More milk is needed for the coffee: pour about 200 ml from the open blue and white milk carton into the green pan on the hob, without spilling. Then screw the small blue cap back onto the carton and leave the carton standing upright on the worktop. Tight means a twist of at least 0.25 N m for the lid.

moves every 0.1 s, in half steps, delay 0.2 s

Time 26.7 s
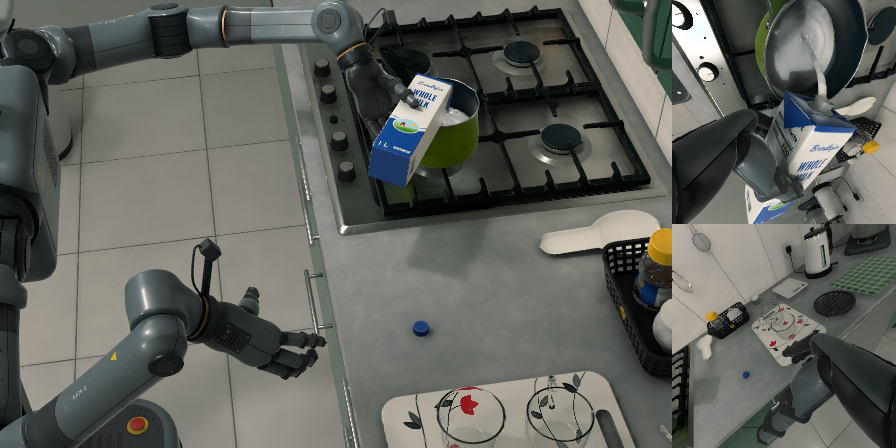C544 R475789502533560573573532440096t517487622i529606624m506607625r482607621e375812464 L527791615558498419502400503062t516493624i527414625m506414625r484416621e418788680

hold
hold
hold
hold
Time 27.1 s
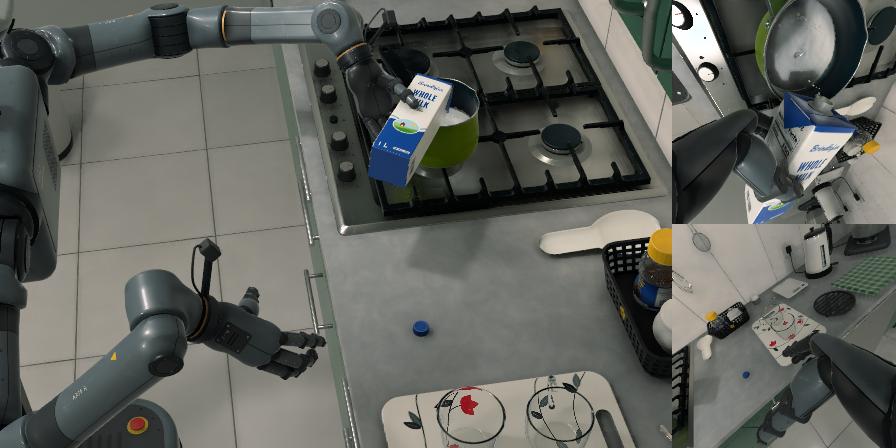C544 R475789502533560573573532440096t517487622i529606624m506607625r482607621e375812464 L527791615558498419502400503062t516493624i527414625m506414625r484416621e418787680

hold
hold
L498494500496500502500
L498490500492500503500
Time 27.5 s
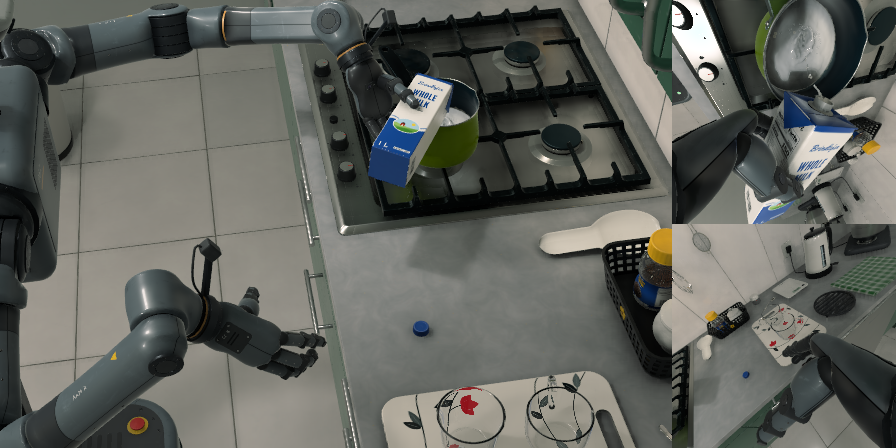C544 R475789502533560573573532440096t517487622i529606624m506607625r482607621e375812464 L527791615558498419502400503062t516493624i527414625m506414625r484416621e418787680

hold
hold
L498496500498500500500
hold
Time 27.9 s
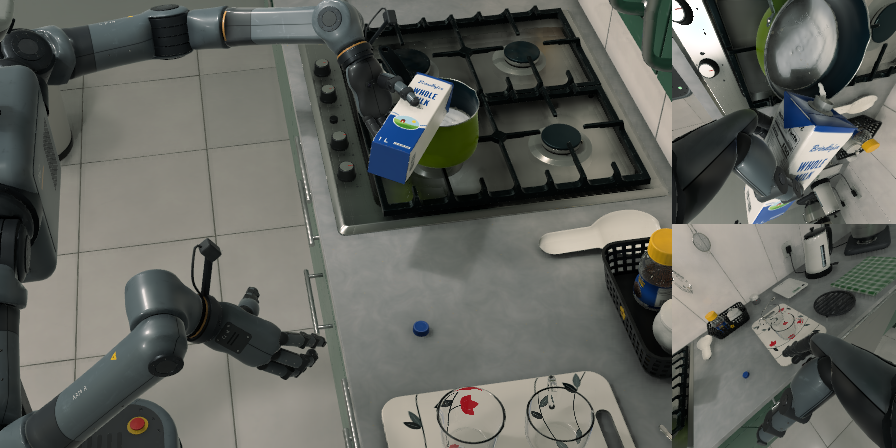C544 R475789502533560573573532440096t517487622i529606624m506607625r482607621e375812464 L527790615558496419503400507062t516493624i527414625m506414625r484416621e418788680

hold
L500496498498500502500
hold
L498496500
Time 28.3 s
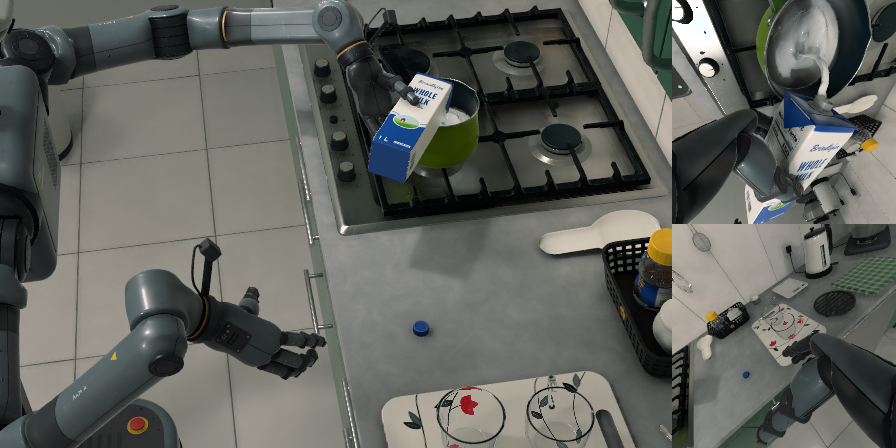C544 R475789502533560573573532440096t517487622i529606624m506607625r482607621e375812464 L527790615558496419503400508062t516493624i527414625m506414625r484416621e418788680

L498496502
L498496502498500500500
hold
hold
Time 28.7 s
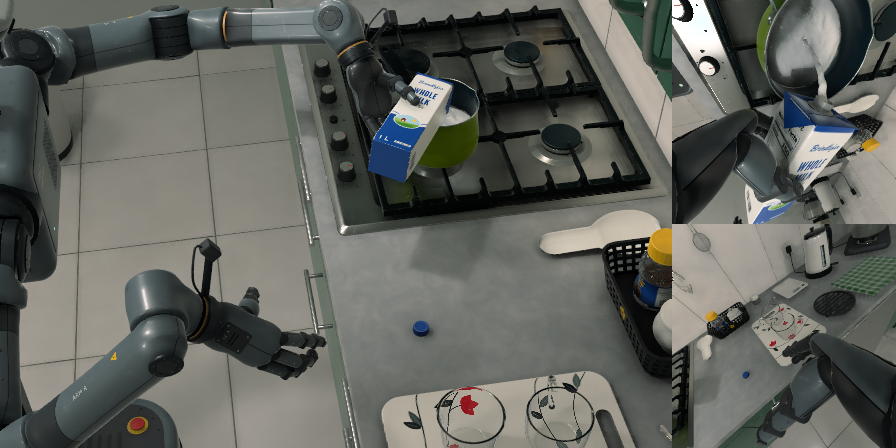C544 R475789502533560573573532440096t517487622i529606624m506607625r482607621e375812464 L527790615558495419504400509062t516493624i527414625m506414625r484416621e418788680

L500496500
L498496500498500500500
L498494500
hold
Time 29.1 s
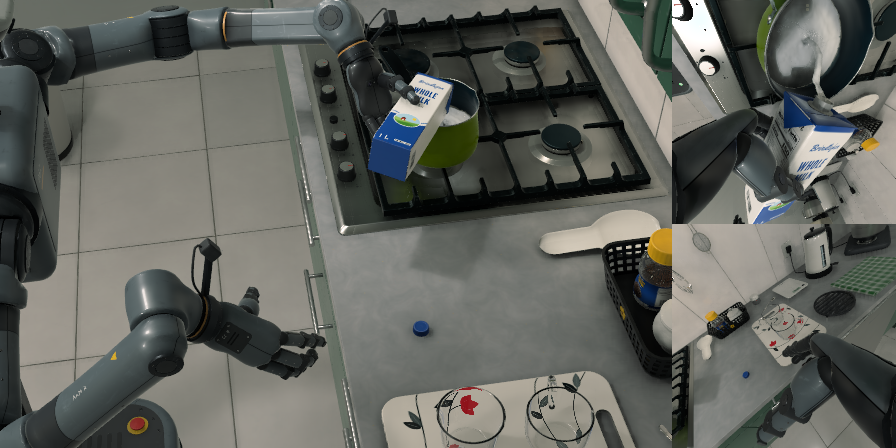C544 R475789502533560573573532440096t517487622i529606624m506607625r482607621e375812464 L527789615558495419504401509062t517493624i527414625m506414625r484416621e418788680

hold
hold
hold
hold
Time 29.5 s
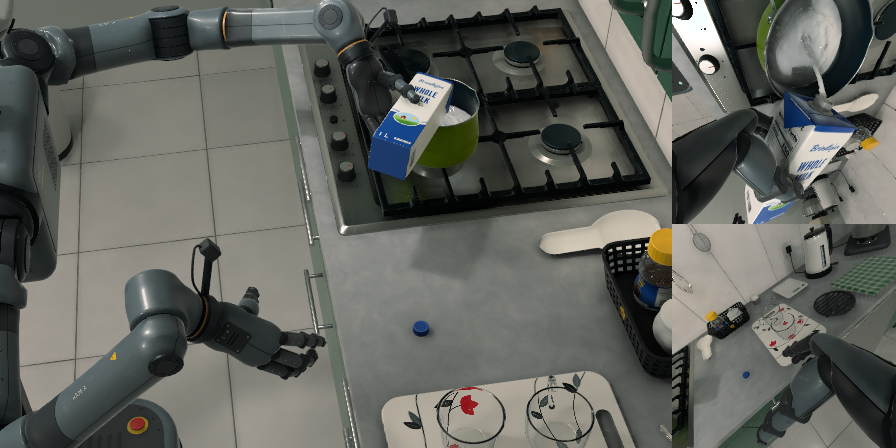C544 R475789502533560573573532440096t517487622i529606624m506607625r482607621e375812464 L527789615558494419504401510062t517493624i527414625m506414625r484416621e418788680

hold
hold
hold
hold
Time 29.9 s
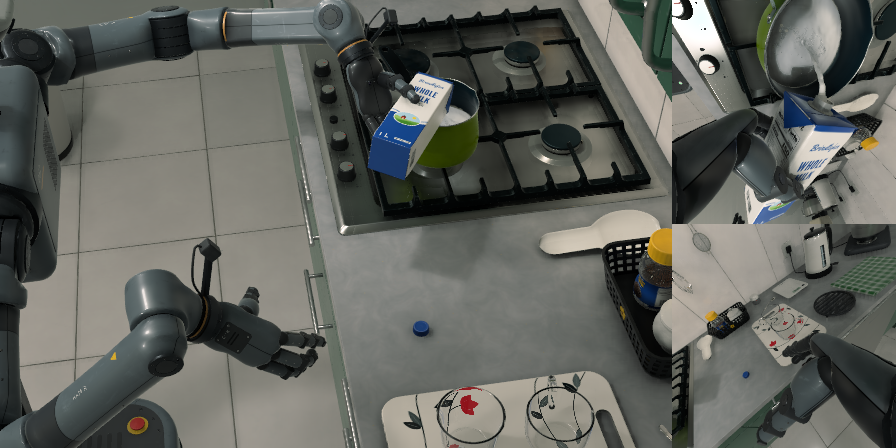C544 R475789502533560573573532440096t517487622i529606624m506607625r482607621e375812464 L527789615558494419504401510062t517493624i527414625m506415625r484416621e418788680

hold
hold
hold
hold
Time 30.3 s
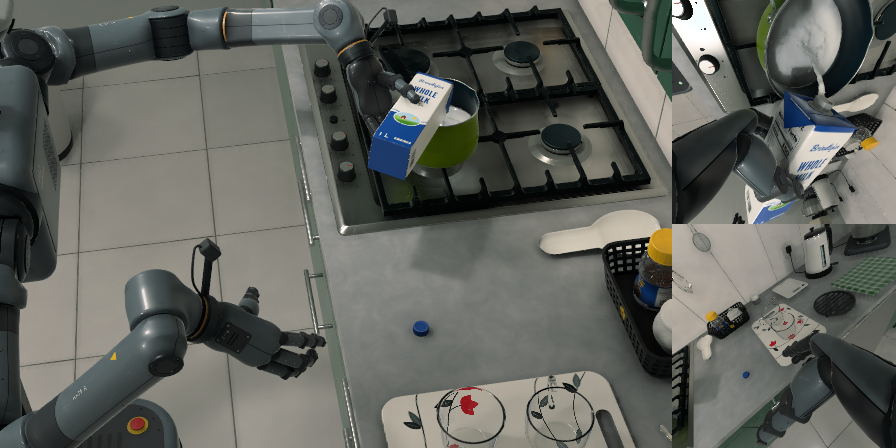C544 R475789502533560573573532440096t517487622i529606624m506607625r482607621e375812464 L527789615558494419504401510062t517493624i527414625m506415625r484416621e418788680

L498496500498500502500
L498494500496500504500
L500494500496500502500
hold
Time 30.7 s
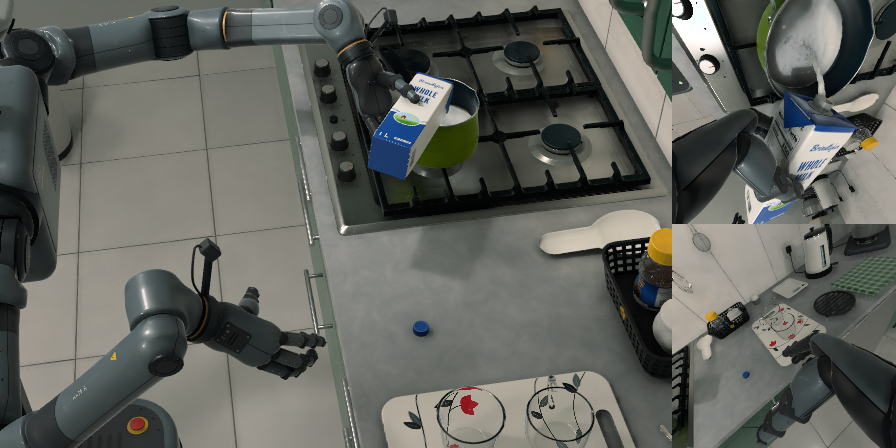C544 R475789502533560573573532440096t517487622i529606624m506607625r482607621e375812464 L527789615558494419506401512062t517493624i527414625m506415625r484416621e418788679

L498496500498500500500
L498498500500500500500
L498506500511500495500
L498514500523500488500
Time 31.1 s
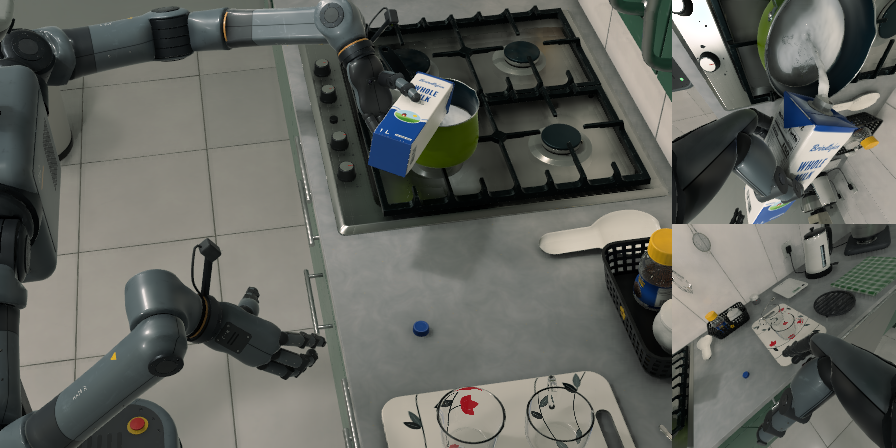C544 R475789502533560573573532440096t517487622i529606624m506607625r482607621e375812464 L527788615558493419506401513062t517493624i527414625m506415625r484416621e418789679

L498508500532500485500
L498498500532500485500
L500496502531500487500
L500500504531500487500
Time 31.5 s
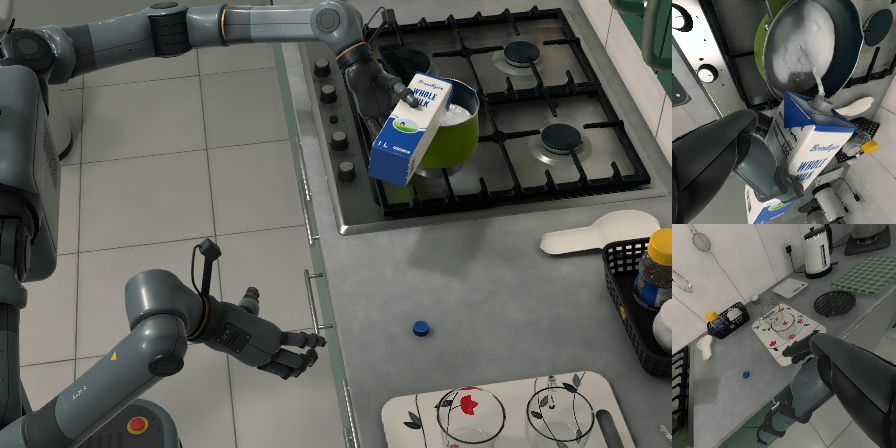C544 R475789502533560573573532440096t517487622i529606624m506607625r482607621e375812464 L527791615558502419498400496062t517493624i527414625m506415625r484416621e418785681

L501502506531500487500
L503500508529500487500
L503496508529500487500
L501496510527500487500
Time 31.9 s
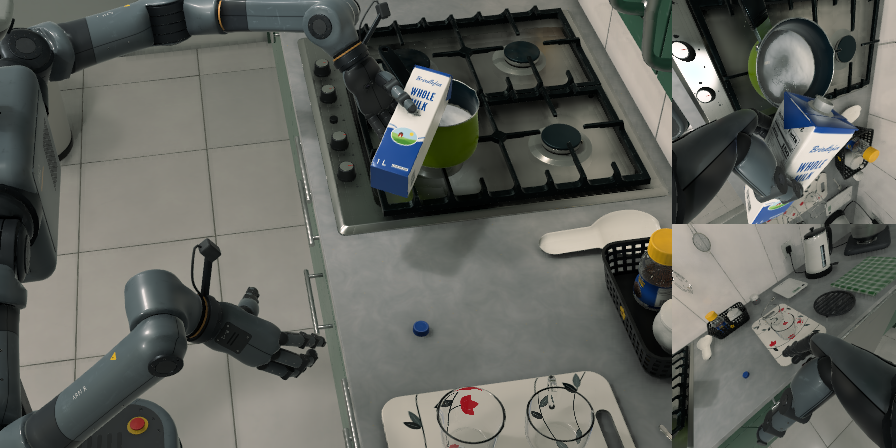C544 R475789502533560573573532440096t517487622i529606624m506607625r482607621e375812464 L528792616559515421488405472062t516493624i527414625m506414625r484415621e418779682

L501494506517500492500
L500496502
hold
hold
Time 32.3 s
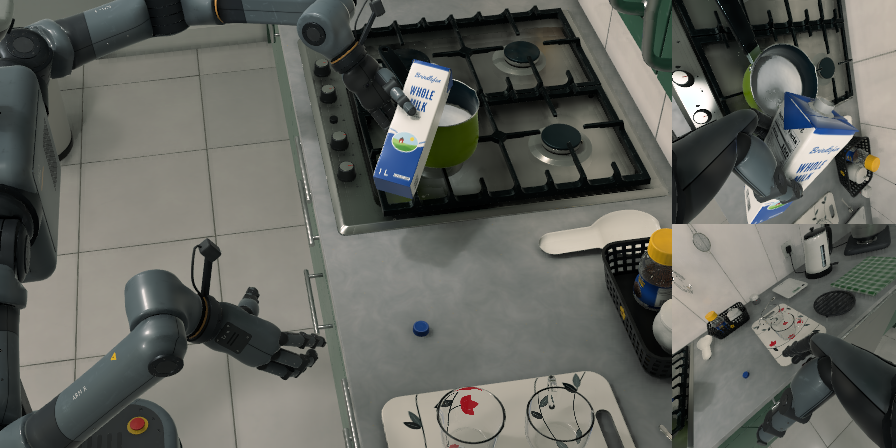C544 R475789502533560573573532440096t517487622i529606624m506607625r482607621e375812464 L528791617561524424480412457062t515493624i527414625m506414625r484415621e418776682

hold
hold
hold
hold
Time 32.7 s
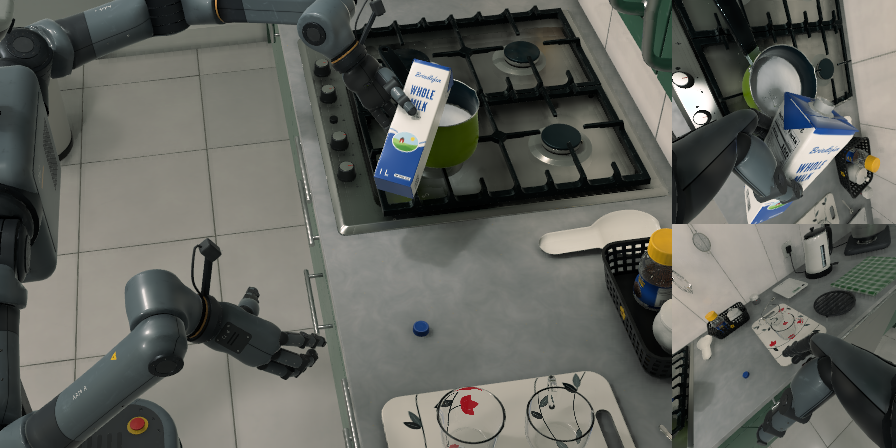C544 R475789502533560573573532440096t517487622i529606624m506607625r482607621e375812464 L528791617561524424481412457062t515493624i527414625m506414625r484415621e418776682

hold
hold
hold
hold
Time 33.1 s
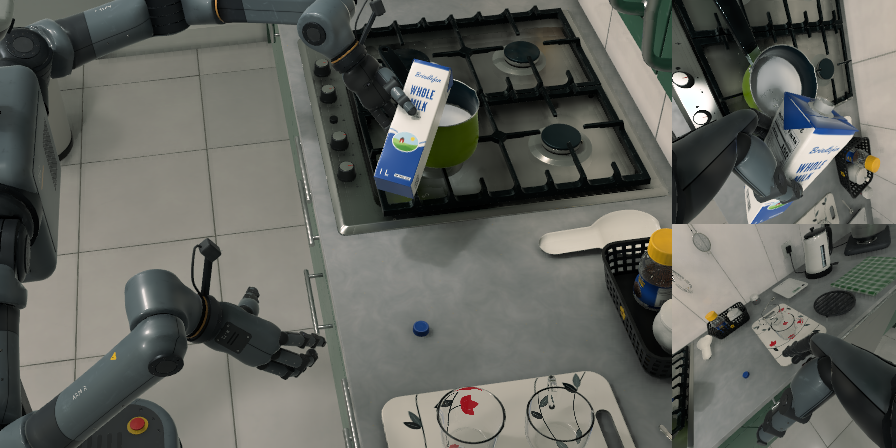C544 R475789502533560573573532440096t517487622i529606624m506607625r482607621e375812464 L528791617561524424481412457062t515493624i527414625m506414625r484415621e418776682

hold
hold
hold
hold
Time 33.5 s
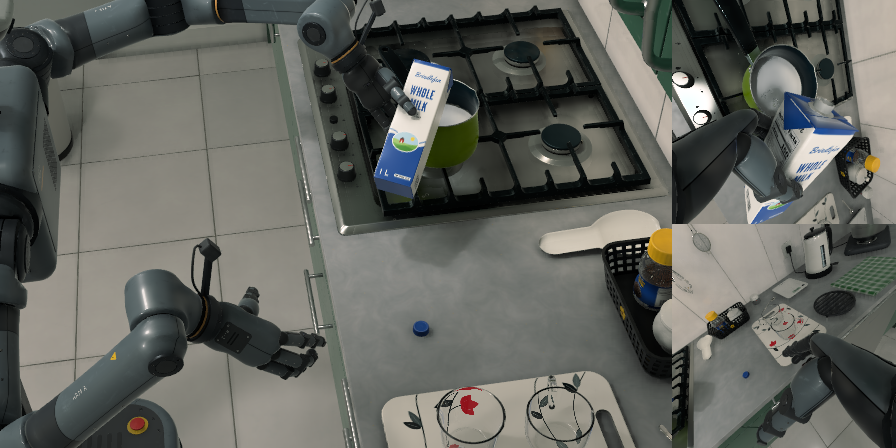C544 R475789502533560573573532440096t517487622i529606624m506607625r482607621e375812464 L528791617561524424481412457062t515493624i527414625m506414625r484415621e418776682

hold
hold
hold
hold
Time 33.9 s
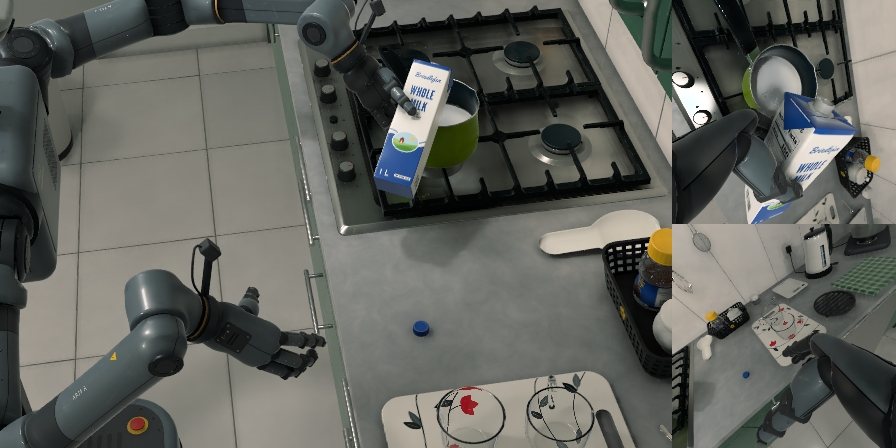C544 R475789502533560573573532440096t517487622i529606624m506607625r482607621e375812464 L528791617561524424481412457062t515493624i527414625m506414625r484415621e418776682

hold
hold
hold
L496500496485500507500
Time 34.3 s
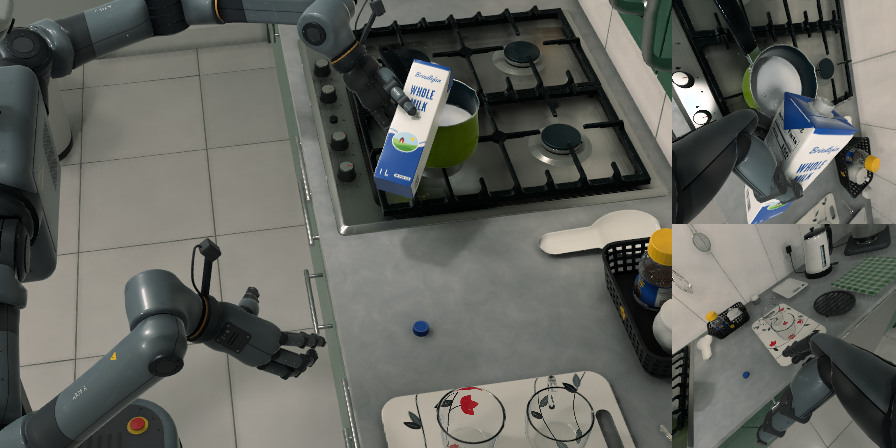C544 R475789502533560573573532440096t517487622i529606624m506607625r482607621e375812464 L528791617561524424481412457062t515493624i527414625m506414625r484415621e418776682

L495502491473500511500
L495502491469500513500
L495498493468500515500
L497494494468500515500
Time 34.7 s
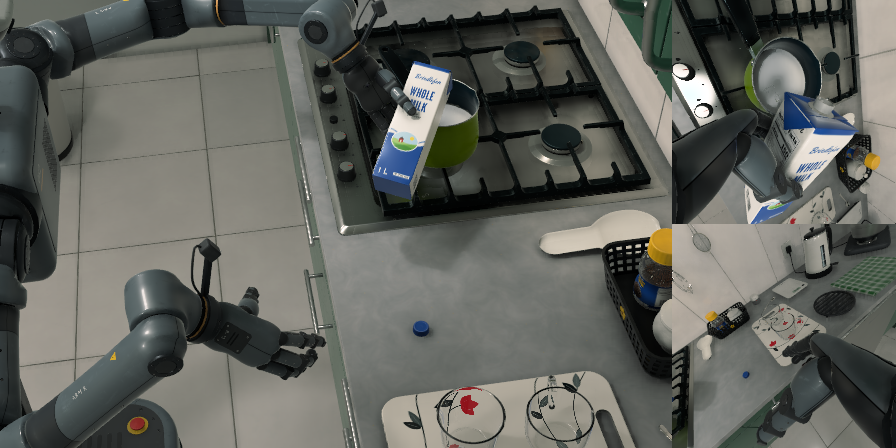C544 R475789502533560573573532440096t517487622i529606624m506607625r482607621e375812464 L528792616560517422486406468062t515493624i527414625m506414625r484415621e418779682

L497494494466500515500
L496496498469500513500
L498500498469500513500
L500494500469500513500
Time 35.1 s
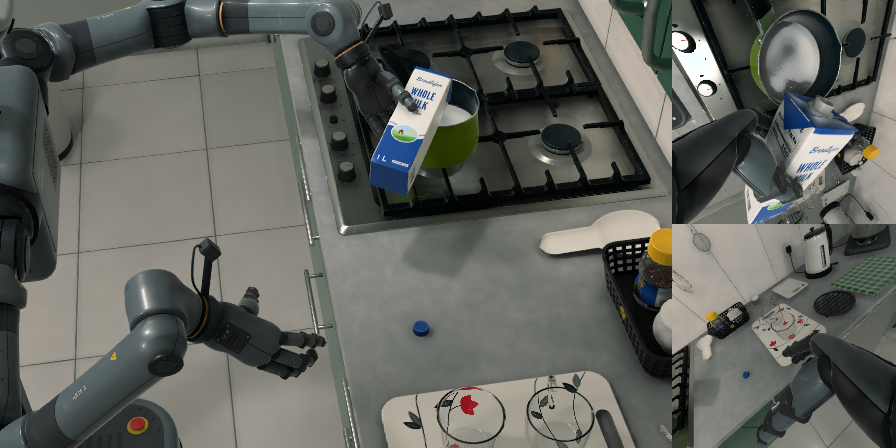C544 R475789502533560573573532440096t517487622i529606624m506607625r482607621e375812464 L527791615558505419496400491062t515493624i527414625m506414625r484415621e418785681

L500484500471500513500
L498486500481500508500
hold
L498496500498500500500
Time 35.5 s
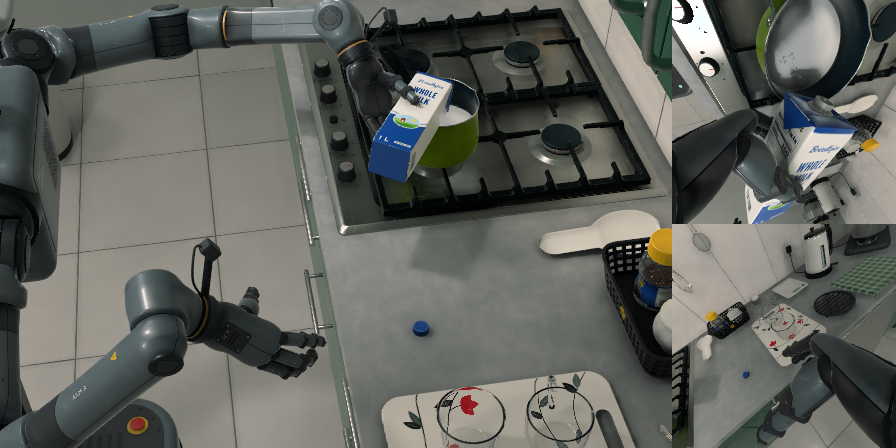C544 R475789502533560573573532440096t517487622i529606624m506607625r482607621e375812464 L527788615558493419506401513062t516493624i527414625m506415625r484416621e418788679

hold
hold
hold
L500496500500500500500
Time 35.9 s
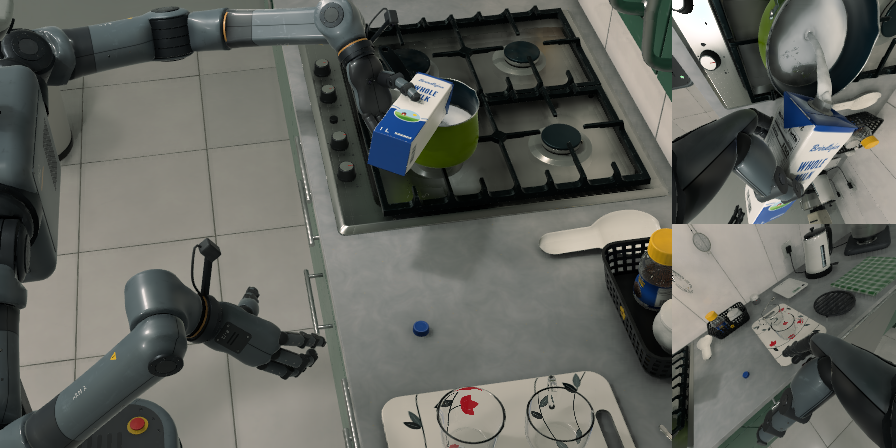C544 R475789502533560573573532440096t517487622i529606624m506607625r482607621e375812464 L527788615558492419506401514062t517493624i527414625m506415625r484416621e418789679

L498498502502500498500
L498508500513500493500
L498518500525500488500
L498508500529500487500
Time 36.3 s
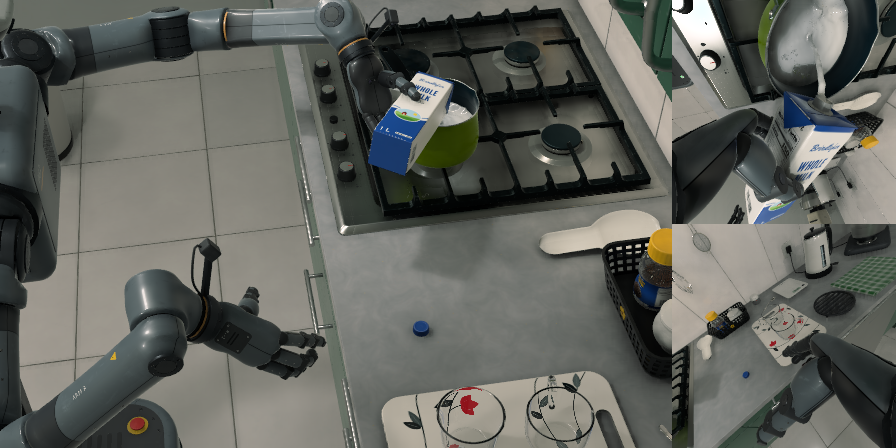C544 R475789502533560573573532440096t517487622i529606624m506607625r482607621e375812464 L527788615558493419505401513062t517493624i527414625m506415625r484416621e418788680

L498496500531500487500
L500496502532500485500
L502502504532500485500
L501504506531500487500
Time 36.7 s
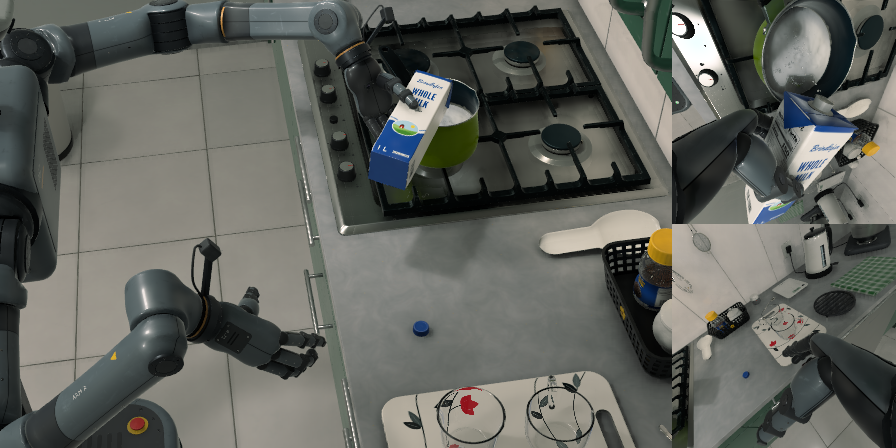C544 R475789502533560573573532440096t517487622i529606624m506607625r482607621e375812464 L527790615558505419496401490062t517493624i527414625m506415625r484416621e418783681

L503498508531500487500
L503494508529500487500
L501494510527500487500
L501496506517500492500
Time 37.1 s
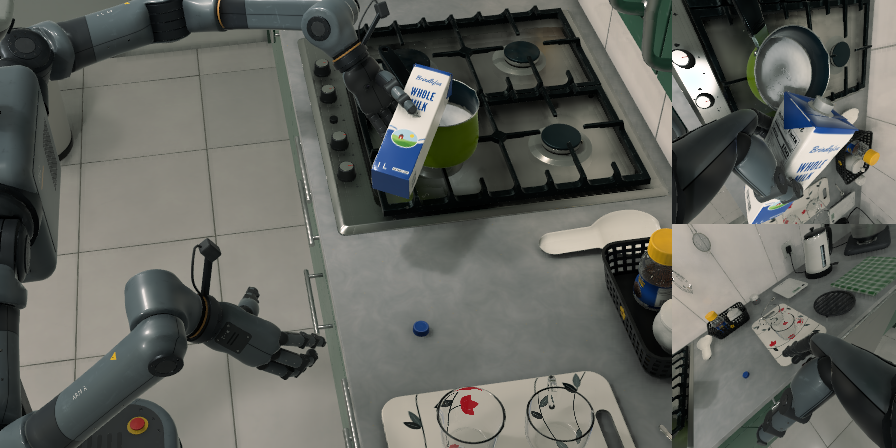C544 R475789502533560573573532440096t517487622i529606624m506607625r482607621e375812464 L528792616560518422485407467062t516493624i527414625m506415625r484416621e418777682

L500498502
hold
hold
hold
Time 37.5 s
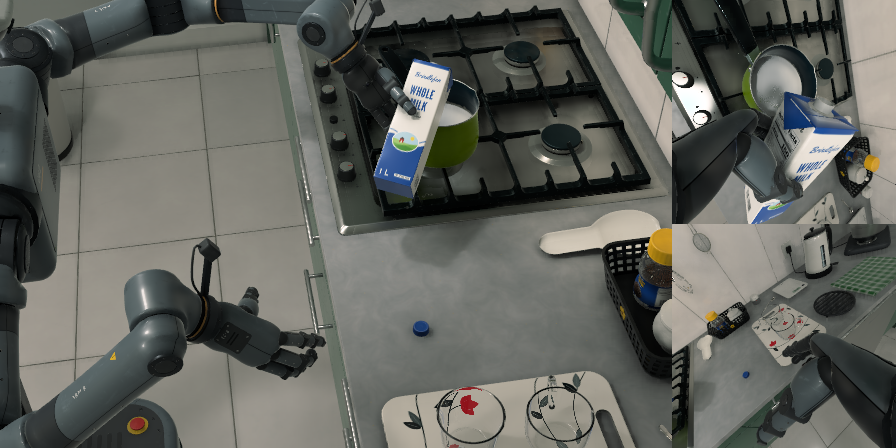C544 R475789502533560573573532440096t517487622i529606624m506607625r482607621e375812464 L528792617561524424481412457062t515493624i527414625m506415625r484415621e418776682

hold
hold
hold
hold
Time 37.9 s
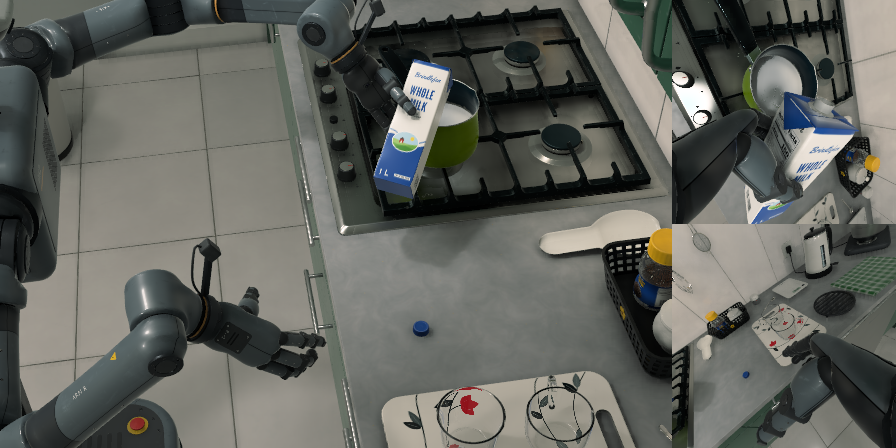C544 R475789502533560573573532440096t517487622i529606624m506607625r482607621e375812464 L528792617561523424481412457062t515493624i527414625m506415625r484415621e418776682

hold
hold
hold
hold
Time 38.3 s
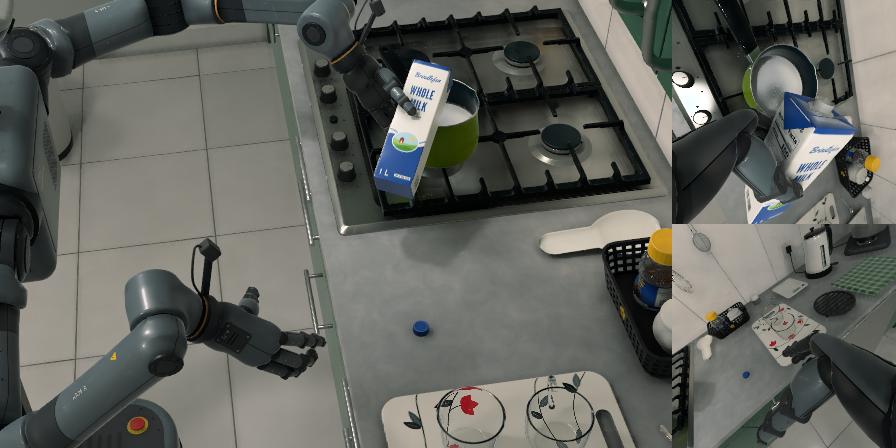C544 R475789502533560573573532440096t517487622i529606624m506607625r482607621e375812464 L528792617561523424481412457062t515493624i527414625m506415625r484415621e418776682

hold
hold
hold
hold
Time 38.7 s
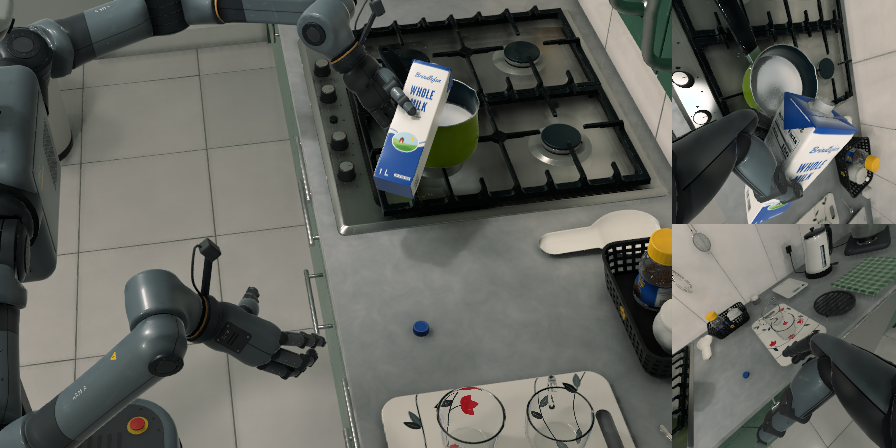C544 R475789502533560573573532440096t517487622i529606624m506607625r482607621e375812464 L528792617561523424481412457062t515493624i527414625m506415625r484415621e418776682

hold
hold
hold
hold
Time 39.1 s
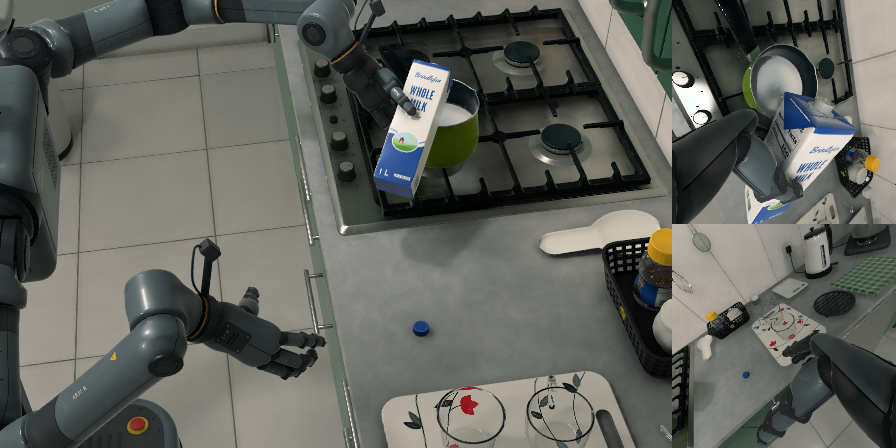C544 R475789502533560573573532440096t517487622i529606624m506607625r482607621e375812464 L528792617561523424481412457062t515493624i527414625m506415625r484415621e418776682

hold
hold
hold
hold
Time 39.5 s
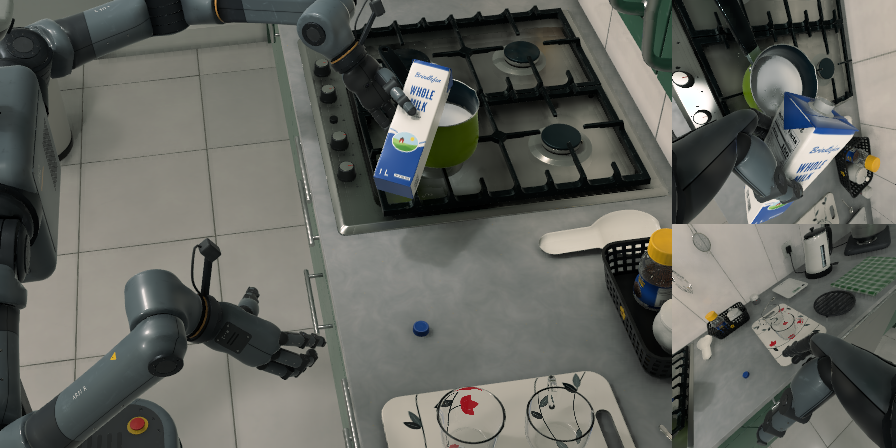C544 R475789502533560573573532440096t517487622i529606624m506607625r482607621e375812464 L528792617561523424481412457062t515493624i527414625m506415625r484415621e418776682

hold
hold
Rt500501500r500497500 L500498502502500498500
Rt500506502i500497501m500498500r500495500 L502500504508500497500
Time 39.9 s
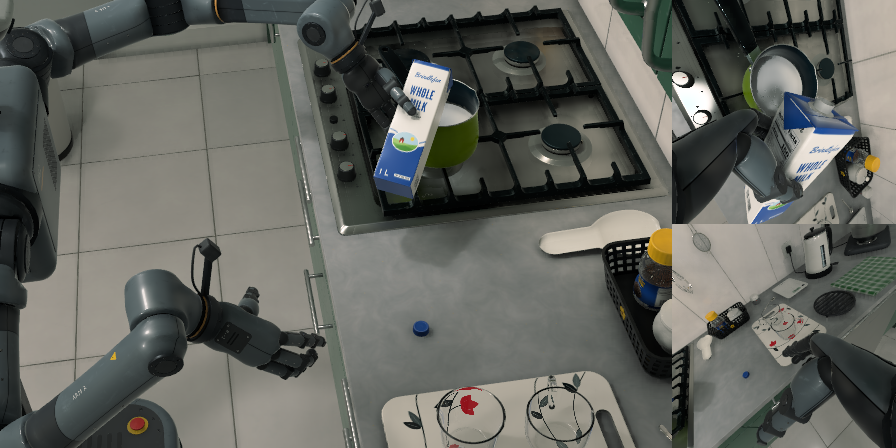C544 R475789502533560573573532440096t517487622i529606624m506607625r482607621e375812464 L528792617561523424481412457062t515493624i527414625m506415625r484415621e418776682

Rt500501501i500498501r500498500 L501500506515500493500
Rt500505501i500496501m500495500r500495500 L503498510521500490500
Rt500505501i499494501m500495500 L505488513527500487500
Ri500496500m500495500r500495500 L503476512532500485500
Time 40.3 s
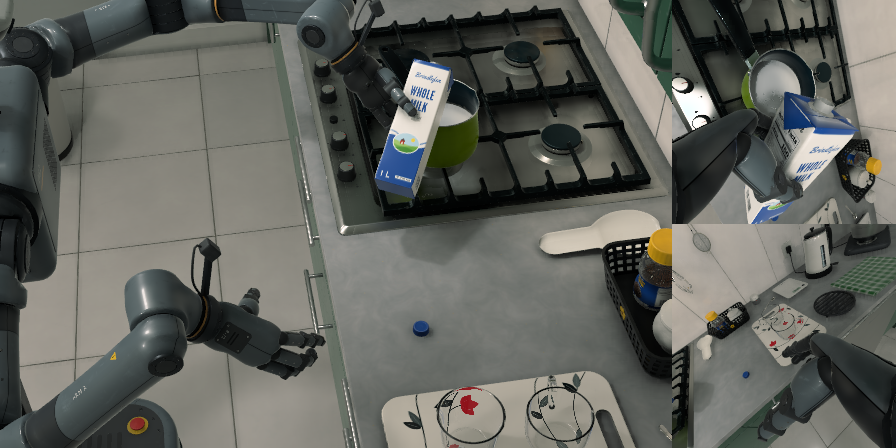C544 R475789502533560573573532440096t517490623i529604624m506605625r482603621e375812464 L529792618562528426478416450062t515493624i527414625m506415625r484415621e418774683

Ri500499499m500495500r500496500 L496470500532502485500
Rt500504500i500500498m500495500r500495500 L490470483532504485500
Rt500506500i500498498m500495500r500495500 L478480460532504483500
Rt500506499i500496498m500495500r500495500 L469490441532504483500
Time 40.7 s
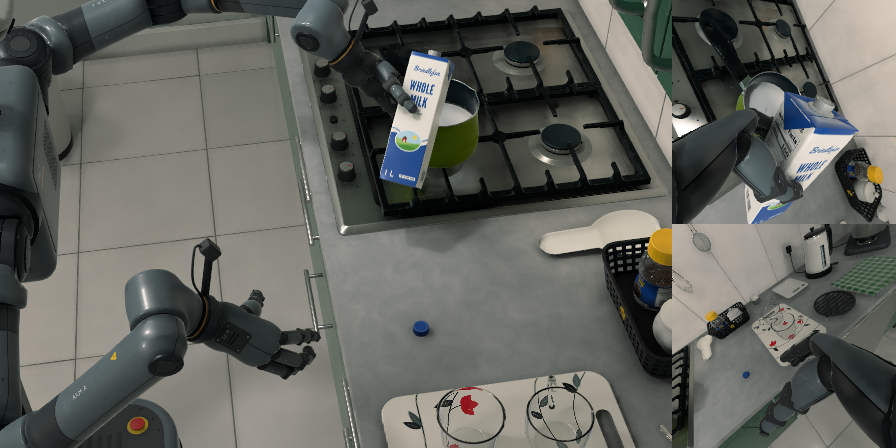C544 R475789502533560573573532440085t517495624i528594627m506599625r483597621e375812464 L529788620565537433468434432062t515493624i527415625m506415625r484415621e418767682

Rt500500499i500500499m500495500r500496500 L461498426532506483500
Rt500502500i500496500m500495500r500495500 L457502420532508483500
Rt500504500i500496500m500495500 L456510417532508485500
Rt500504500m500495500r500495500 L455516419532506485500
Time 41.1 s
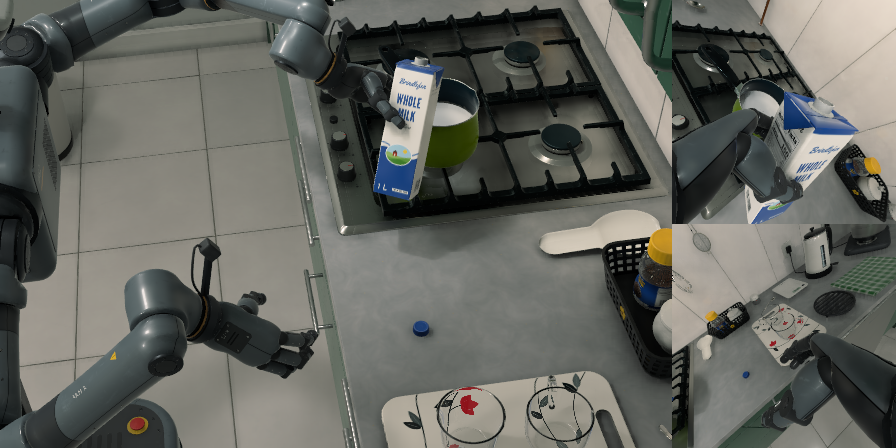C544 R475789502533560573573532440075t517501624i528592625m506592625r483591621e375812464 L522787607567544441458457420062t515493624i527415625m506415625r484416621e420762678

Rt500503500i500496500m500495500r500496500 L455528421530506483500
Rt499503500i500496500m500495500r500495500 L455540423528506483500
Rt499503500i500496500m500495500r500496500 L460552434523506486500
Rt500506500i500496500m500495500r500495500 L465560446521506488500
